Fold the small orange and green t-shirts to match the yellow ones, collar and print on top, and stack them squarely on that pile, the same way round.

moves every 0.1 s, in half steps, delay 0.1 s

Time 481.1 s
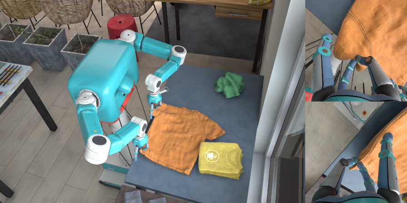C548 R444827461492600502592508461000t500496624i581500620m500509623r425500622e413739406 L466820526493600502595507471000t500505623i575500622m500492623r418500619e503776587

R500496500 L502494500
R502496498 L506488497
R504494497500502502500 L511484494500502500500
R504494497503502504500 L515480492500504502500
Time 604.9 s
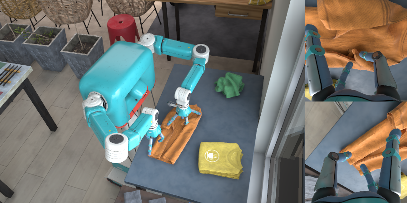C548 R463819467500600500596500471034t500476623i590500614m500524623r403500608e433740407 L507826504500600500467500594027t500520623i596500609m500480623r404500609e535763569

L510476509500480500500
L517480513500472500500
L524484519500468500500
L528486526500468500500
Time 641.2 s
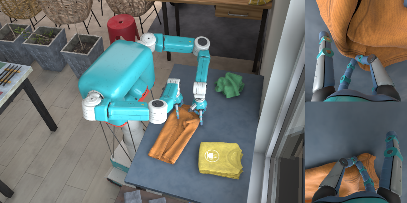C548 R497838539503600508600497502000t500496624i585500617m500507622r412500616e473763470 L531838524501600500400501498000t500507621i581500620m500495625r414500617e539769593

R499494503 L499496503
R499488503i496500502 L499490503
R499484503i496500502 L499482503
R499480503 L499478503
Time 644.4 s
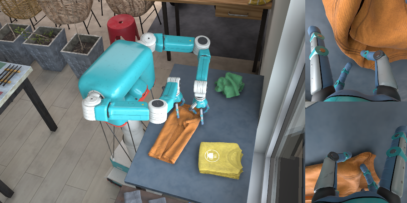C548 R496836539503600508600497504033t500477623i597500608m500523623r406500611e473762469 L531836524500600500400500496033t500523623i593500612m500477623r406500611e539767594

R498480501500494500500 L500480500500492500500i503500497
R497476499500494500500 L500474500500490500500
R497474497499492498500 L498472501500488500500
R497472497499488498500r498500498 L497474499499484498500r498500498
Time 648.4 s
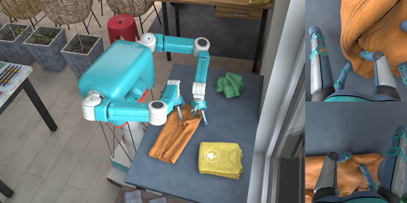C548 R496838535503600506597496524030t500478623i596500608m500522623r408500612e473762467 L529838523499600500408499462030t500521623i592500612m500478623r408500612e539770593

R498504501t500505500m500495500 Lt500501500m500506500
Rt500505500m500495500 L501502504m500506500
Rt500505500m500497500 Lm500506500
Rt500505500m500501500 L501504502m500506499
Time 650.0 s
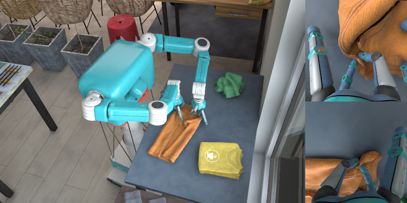C548 R496839535503600506597496524002t500500622i594500610m500516621r406500611e473762467 L529838523499600500408499462001t500516622i594500611m500502623r406500611e539770593

R498502501t500527474i495500504r506500504 Lt500473480i494500504m500538456r506500504
R498502501i495500504m500463469r503500502 L499504503i497500502r503500502
Ri494500504r503500502 Li498500501r502500501
R498502501i494500504r505500503 Li496500503r504500503
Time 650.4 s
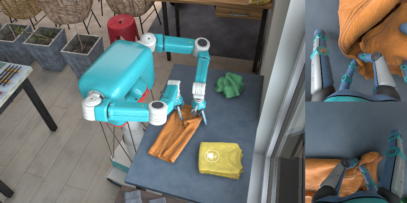C548 R496839535503600506597496524001t500500622i589500614m500515621r412500616e473763467 L529839523500600500408500462000t500515621i586500617m500501623r414500617e539770593

Ri494500504 L501504502i495500503r505500503
R498504501i494500503r505500503 Li496500502r504500502
Ri495500503r506500503 Li499500500r501500500
R498502501 Li499500500r501500501
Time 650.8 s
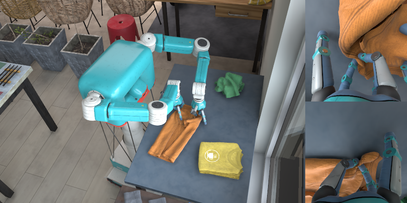C548 R496839535503600506597496524001t500500622i582500619m500515620r414500616e473763467 L529839523500600500408499462000t500515621i581500620m500501623r419500619e539770593

Ri496500502 Li497500501r503500502
Ri498500501r506500503 Li496500502r503500501
R498504501 Li496500502r499500499
Ri499500500r506500503 Li496500502r499500499
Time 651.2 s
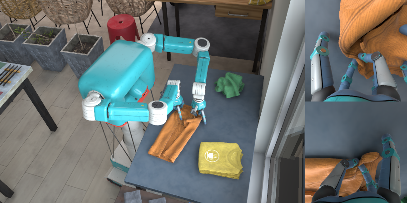C548 R496839535503600506597496524001t500500622i578500621m500515621r416500617e473762467 L529839523499600500408499462000t500515621i578500621m500501623r421500621e539770593

Lr502500501
R498502501i499500500
Ri499500500
Lr502500501
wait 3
Lr501500500
hold
L501502502r501500500
R499494503503498501500 L499496504r501500500
R499484504504498501500 L500486506
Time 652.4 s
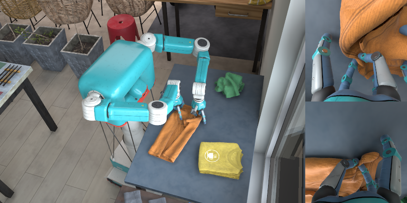C548 R496839535503600506597496524001t500500622i575500622m500515620r417500617e473762467 L529839523499600500408499462000t500515621i575500622m500501623r424500622e539770593

R501470508506498500500 L503470509502502499500
R502460512508498497500r504500502 L502458512501504497500
R503456516509498497500r503500502 L503456516499504498500
R507456521511498496500r503500502 L507456521500504500500
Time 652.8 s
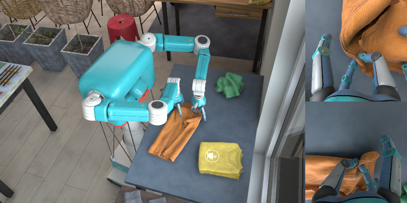C548 R497832537504599510597494525001t500500622i575500622m500515621r422500620e473760466 L530833526500600501407501463000t500515621i575500622m500501623r425500622e539767595

R508458525513496495500 L508458525500504500500
R509460527513498495500r502500501 L508460525500504500500
R505460521513498495500 L505460520500504500500
R503458514511498496500 L505458513500504500500
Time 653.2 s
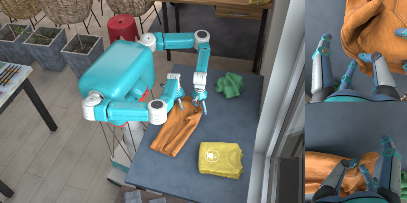C548 R499824542506598520596489526001t500500622i575500622m500515621r424500622e473758465 L532824530500600500406500466000t500515621i575500622m500501623r425500622e540762600

R499456504 L499456504
R496456501e500472494 L496456501500502500500
R496464499 L495462498
R496474499 L495474498500502500500
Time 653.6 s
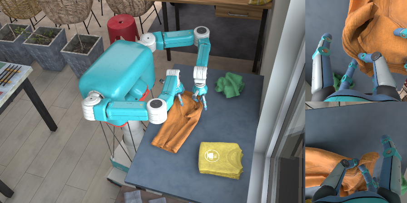C548 R499815543507597524595486526001t500500622i575500622m500515621r425500622e473754463 L532815531500600500405500468000t500515621i575500622m500501623r425500622e540757602

R497486499 L497486497
L497494499
hold
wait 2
R495496498498502501500 L496496495502502499500
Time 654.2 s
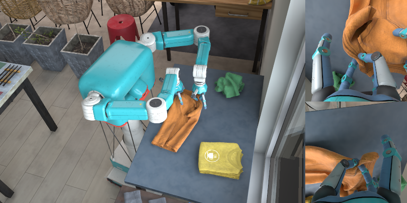C548 R499813543507597524596486526001t500500622i575500622m500515621r425500622e473752463 L532813531500600500405500469000t500515621i575500622m500501623r425500622e540755602

R494494494496502501500 L492494490
R490492489494504500500 L487492481502502499500
R489490485490504501500 L485492475502504499500
R484490478487506505500 L481490469501504497500
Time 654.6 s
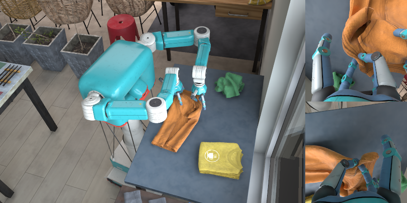C548 R498812541507598521596488525001t500500622i575500622m500515621r425500622e473751462 L530812528500600501405501470000t500515621i575500622m500501623r425500622e540755599

R480490473487508505500 L477490463503506497500
R479492469485508505500 L474492460503506497500
R478494467485506505500 L473492457504506499500
R476496466487504505500 L473496458502504499500
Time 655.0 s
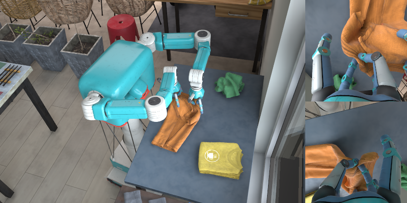C548 R494811535505599511598493521001t500500622i575500622m500515621r425500622e472747461 L526811521502600503404503474000t500515621i575500622m500501623r425500622e540755589

R474498462491504503500 L473498457498504501500
R473498458492502503500 L473500457496502501500
R473500458495500504500 L473500457496500501500
R473502457495500504500e490494465 L473502458494500502500
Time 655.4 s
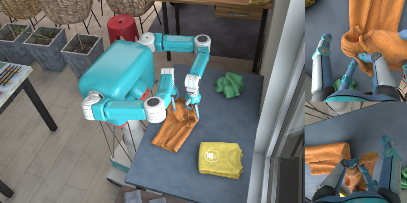C548 R489811527502600503598497519001t500500622i575500622m500515620r425500622e471745457 L520811511502600503403502476000t500515621i575500622m500501623r425500622e538756579

R473504457e488490466 L473502458
R475508458496500501500e486496465 L474506460496500501500e486508460
R476512460 L474510460e485506461
R476516462 L474518462e485506461
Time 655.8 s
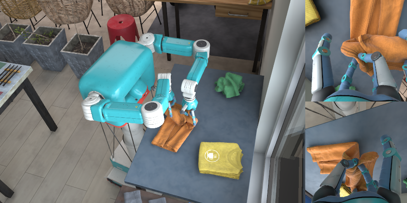C548 R483812518500600500598500519001t500500622i575500622m500515620r425500622e469744449 L515812502500600501403501476000t500515621i575500622m500501623r425500622e536757570

R475526464 L473526465e482518460
R478528465 L478528465e481522462
R480528467 L480528465e481516464
R480532471 L480532471e483518468
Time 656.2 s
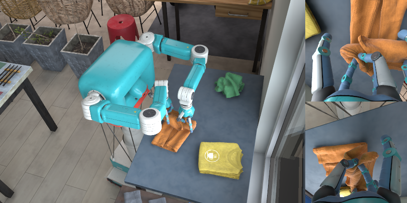C548 R478817509500600500598500519001t500500622i575500622m500514620r425500622e466746441 L510817493500600500403500476000t500515621i575500622m500501623r425500622e532760562

R482530472 L483530474
R487526479 L484526478
R489524485 L486522484
R492518488 L492518488
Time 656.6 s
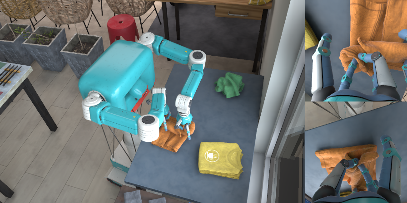C548 R475824504500600500598500519001t500500622i575500622m500514620r425500622e464750436 L507825487500600500403500476000t500515621i575500622m500501623r425500622e529764555

R495512491 L494514494
R497506497 L497506497
hold
R498498501
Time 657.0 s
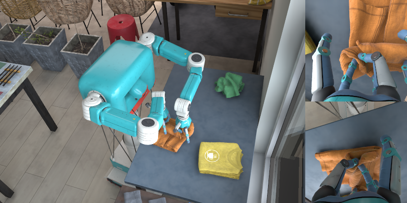C548 R474828502500600500598500519001t500500622i575500622m500514620r425500622e463752434 L505828486501600500403501476000t500515621i575500622m500501623r425500622e527766553

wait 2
R498500501 L498500501
R497504499 L497504499501500502500
R497506499 L497506497
R497506499 L497504499
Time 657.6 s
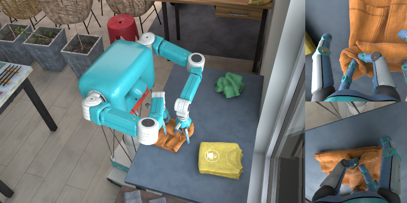C548 R474829501500600500598500519001t500500622i575500622m500514620r425500622e463753434 L505829485500600500403500476000t500515621i575500622m500501623r425500622e527766553

L498502501
hold
hold
L498496501
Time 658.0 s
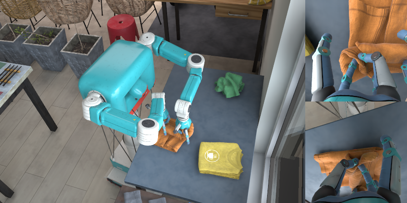C548 R473830501500600500598500519001t500500622i575500622m500514620r425500622e463753434 L505830485500600500403500476000t500515621i575500622m500501623r425500622e527767553

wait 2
R500498500t500524478i502500499m500466473r498500499 Lt500476483i502500499m500535462r498500499
Rt500508491i510500495m500479488r490500495 L498498501497500499500t500486493i510500495m500516483r490500495
Rt500487500i513500493m500498500r484500490 Lt500500501i515500491m500489497r487500493
Rt500481501i516500490m500507503r485500490 Lt500506502i514500491m500479500r484500490
Rt500481501i513500491m500511504r489500492 Lt500509503i511500492m500478500r487500491
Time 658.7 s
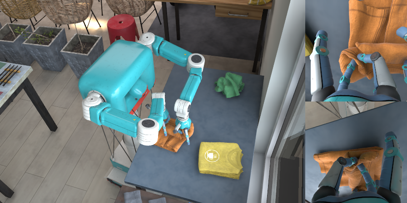C548 R474830501500600500598500519006t500492622i585500617m500512620r414500616e462753434 L505830485500600499403500476004t500514621i585500617m500496621r415500617e527767553

Rr493500495 Li509500493
R497498497t500496500m500504501r496500497 L497498497t500502501m500493501
R493498492t500501500r497500498 L493498492m500499501
R489500487498500501500m500499500 L489498487498500501500t500496499i501500499m500504499
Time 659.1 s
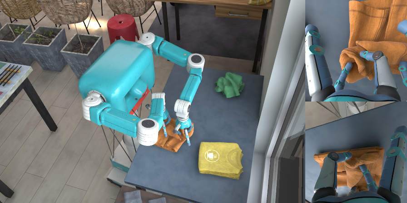C548 R473830500500600500598500519030t500477623i596500609m500521623r405500609e462753434 L505830485500600499403500476030t500521623i595500609m500478623r404500609e527767553

R488500483496500501500 L488498483497500503500t500491497i497500503m500511496r502500502
R487500481496500501500 L487498479497500503500t500489495i495500504m500514494r505500504
R486498477496500501500 L484498478496500501500t500494498i495500504m500508497r507500505
R486498477497500503500 L484498478496500501500t500507502i502500498m500493503r498500498
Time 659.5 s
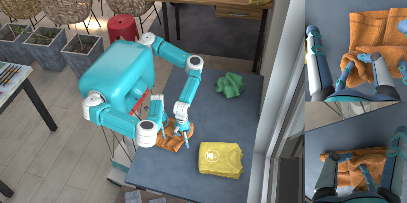C548 R471830497499600498598501519028t500479623i596500609m500521624r403500608e461753431 L502830480498600498403498476010t500512620i593500612m500489619r407500612e525767550

R486500477497500503500 L487498479496500501500
R487500479496500501500 L487500479496500501500m500491504
R484500478496500501500 L486500477494500502500t500503501
R484500478496500501500 L484498478495500504500
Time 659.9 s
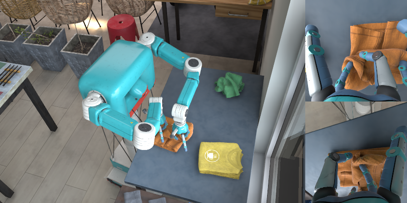C548 R468831492497600495598503519028t500479623i596500609m500521624r403500608e459752428 L500831476497600495403496476026t500520623i595500609m500481623r405500609e522768547

R487500479497500503500 L485498480
R487500479495500504500 L485500480496500501500
R487500481 L487500481496500501500
R489498487 L489498487
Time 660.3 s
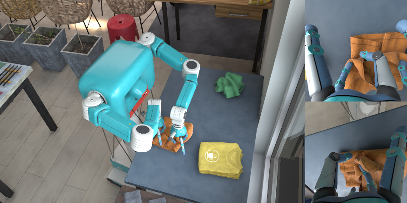C548 R465831487495600492598506519028t500479623i596500609m500521623r403500608e456752425 L497831471495600492403494476028t500521623i596500609m500480623r404500609e519769544

R492498490498500501500 L492496490498500501500
hold
L497498499
L498498501
hold
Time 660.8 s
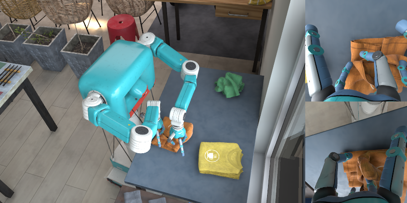C548 R464831485495599491598507519028t500479623i596500609m500521623r403500608e455751424 L495831469495599491403493476028t500521623i596500609m500480623r404500609e518769542

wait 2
R495496498498500501500 L497498499498500501500
R493496492496500501500 L496498493496500501500
R491496486492500503500e501490502 L492498488495500504500
R489496485493500504500e501488502 L489496485493500504500e494508496
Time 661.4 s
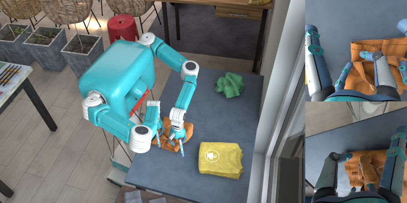C548 R463831484494599489598508519028t500479623i596500609m500521623r403500608e455751424 L495831468494599489403492476028t500521623i596500609m500480623r404500609e518769542

R488498483491500505500 L487496481491500505500
R485500480491500505500 L487498479491500505500
R486496477491500505500 L486494477491500505500
R484496478491500505500 L484498478491500505500
